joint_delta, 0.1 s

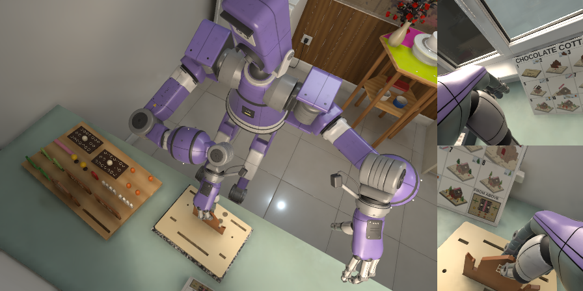R joints 83 18 -77 121 23 -98 96, 438 68 123, 4 24 -97, 100 -10 1, 2, tips 15 38 125, 23 56 125, 6 56 125, -10 43 56. L joints 100 69 -32 109 62 -114 50, 463 399 397, 0 0 -100, -86 -50 0, 96, tips 15 12 123, 21 -106 124, 4 -106 125, -13 -107 122. Torso joints 435. Base. Camera 802 145 1057, -55 -16 -82, -47 87 14

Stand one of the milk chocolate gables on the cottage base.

R496501497497495505500498t500513496i499493498m499493496r500500500
